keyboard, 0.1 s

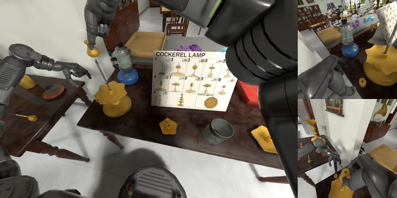R -201 138 356, -45 87 -22, -44 0 90, 8, tips 15 31 124, 15 64 126, 6 45 63, -10 43 56, -22 42 51. L -381 359 426, 35 91 -21, -52 0 -85, 43, tips 15 -7 124, 15 -87 125, 6 -43 74, -10 -41 66, -22 -39 60. Base. Camera 499, -3 78 62, 100 4 0

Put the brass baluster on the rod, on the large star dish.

R> a2 f1 x8
